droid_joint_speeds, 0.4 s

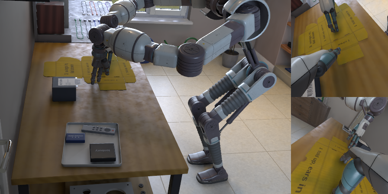R joints 107 46 -88 99 96 -47 -30, 734 -85 780, 3 3 -100, 26 96 3, 119, tips 21 -15 151, 30 130 154, 6 130 154. L joints 106 38 -74 81 79 -89 -38, 804 234 821, -9 52 -85, -17 83 53, 33, tips 72 -128 91, 37 -177 119, 6 -187 129. Torso joints 355. Base. Camera 1028 1817 1633, -24 -85 -48, -97 22 9

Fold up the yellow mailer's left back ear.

[0.00, 0.00, 0.00, 0.00, 0.00, 0.00, 0.00, 0.00, 0.003, 0.003, 0.001, 0.000, 0.000, 0.000, -0.003, 0.001, 0.002, 0.00, -0.01, 0.00, -0.01, 0.00, 0.00, 0.01, 0.71, 0.000, 0.000, 0.000, 0.000, 0.000, 0.000, 0.003, 0.001, 0.000, 0.000, 0.000, 0.000, 0.000]
